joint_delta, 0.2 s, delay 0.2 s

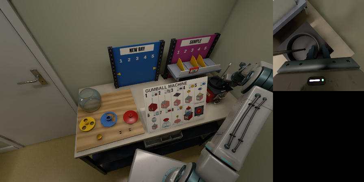R joints 27 55 3 66 14 33 150, 755 -288 148, 47 -4 -88, -10 -100 0, 24. Torso joints 596. Base. Head 15 49. Camera -1 171 765, 64 18 -75, 27 -96 0

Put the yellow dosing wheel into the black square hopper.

R500479498510502510500499 B500500500 E500500
